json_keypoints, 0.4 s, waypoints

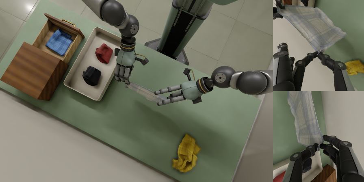R 505 -120 1095, 62 22 -75, 78 -8 62, 0, tips 0 -7 142, 23 19 146, 0 10 143, -23 20 146. L 503 107 1102, 52 -43 -74, -33 69 -64, 0, tips 0 6 142, 23 -89 140, 0 -6 148, -23 -78 145. Base. Camera 622 -5 1783, -12 -6 -99, -46 89 0
{"right": {"points": [430.4, -146.4, 1184.9, 497.5, -118.8, 1088.9, 513.0, -120.4, 1101.4], "thumb": [0.0, -7.0, 142.1], "index": [23.0, 19.4, 146.4], "middle": [0.0, 10.0, 143.2], "ring": [-23.0, 20.3, 146.5]}, "left": {"points": [439.7, 158.5, 1190.5, 499.3, 114.1, 1095.8, 505.9, 100.2, 1108.6], "thumb": [0.0, 5.7, 142.2], "index": [23.0, -88.7, 140.2], "middle": [0.0, -5.5, 148.2], "ring": [-23.0, -78.1, 145.3]}, "base": [0.0, 0.0, 0.000]}

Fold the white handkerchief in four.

{"right": {"points": [431.3, -146.0, 1177.9, 498.0, -118.6, 1081.5, 513.6, -120.1, 1093.9], "thumb": [0.0, 3.0, 137.1], "index": [23.0, 19.8, 146.4], "middle": [0.0, -3.7, 136.7], "ring": [-23.0, 20.2, 146.9]}, "left": {"points": [441.5, 158.4, 1183.5, 500.3, 113.6, 1088.4, 506.8, 99.5, 1101.2], "thumb": [0.0, -15.6, 129.2], "index": [23.0, -89.5, 139.9], "middle": [0.0, 35.9, 115.9], "ring": [-23.0, -78.0, 145.4]}, "base": [-0.2, 0.0, 0.000]}
